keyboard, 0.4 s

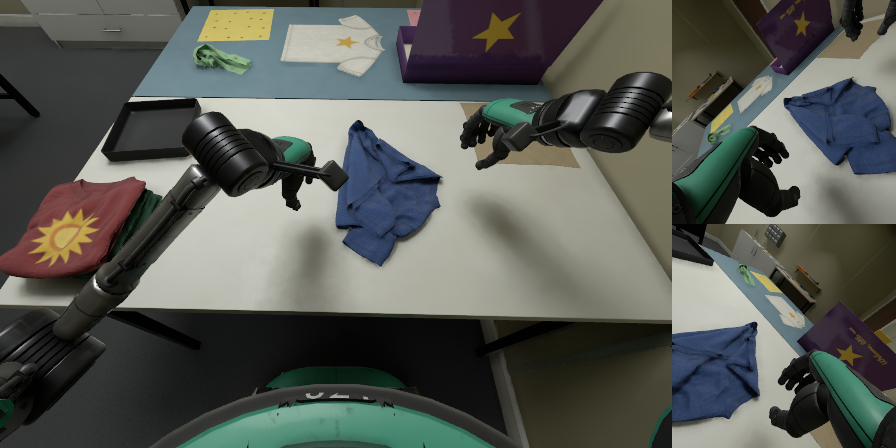R 254 368 389, -4 98 17, -30 -17 94, 32, tips 15 23 124, 21 70 125, 4 70 125, -13 70 121, -27 72 109. L -61 383 314, 2 100 6, -24 7 -97, 42, tips 15 -19 124, 21 -75 125, 4 -75 125, -13 -76 121, -27 -78 109. Base. Head 0 51. Camera 1297, 0 84 54, 100 0 0

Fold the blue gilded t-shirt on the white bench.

R> d23 f10 s42 k3 q5 l1 x1 L> d40 f13 s4 k1 q4
